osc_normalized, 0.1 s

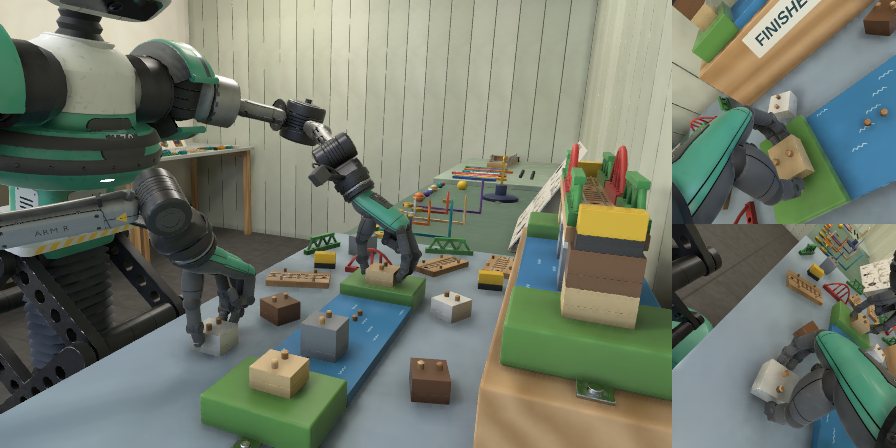R 370 -88 31, 0 0 -100, -2 100 0, 50, tips 15 14 124, 24 80 126, 6 80 126, -10 40 66, -21 39 59. L 528 179 57, 0 1 -100, -100 0 0, 49, tips 15 -14 124, 24 -78 125, 6 -78 125, -10 -43 56, -22 -41 51. Base. Camera 770 -601 331, -38 89 -23, 92 40 2

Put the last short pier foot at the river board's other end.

[0.000, 0.000, 0.000, 0.000, 0.000, 0.000, 0.09, 0.000, 0.024, 0.000, -0.001, -0.016, 0.000, 0.000, -0.021, 0.000, 0.000, 0.000, 0.000, 0.000, 0.000, 0.000, 0.000, 0.000, 0.000, 0.000, 0.000, 0.000, -0.11, 0.000, 0.000, 0.000, 0.001, -0.013, 0.001, 0.000, -0.013, 0.001, 0.000, 0.000, 0.000, 0.000, 0.000, 0.000, 0.000, 0.000, 0.000]
